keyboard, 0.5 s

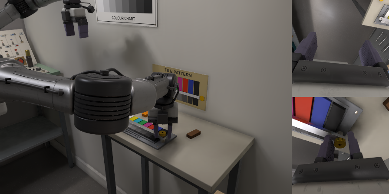R 47 421 677, 0 100 0, 100 0 -10, 32. L -298 133 1017, 0 100 0, 73 0 -68, 94. Base. Camera 464, -1 39 92, 100 3 0

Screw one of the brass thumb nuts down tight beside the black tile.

R> q41
